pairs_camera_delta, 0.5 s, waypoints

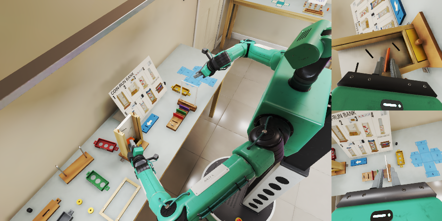R 185 -213 1255, -52 24 82, 53 -66 53, 22. L -192 184 1164, -42 -53 74, -22 85 48, 21. Base. Camera 1936, -1 -63 -78

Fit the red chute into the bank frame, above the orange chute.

R: position x=+0 y=+0 z=+0 | L: position x=+68 y=-4 z=-3 rotation rx=+2.4 ry=+6.8 rz=-17.1 | base forward=+0 left=+0 turn_left=+0.0
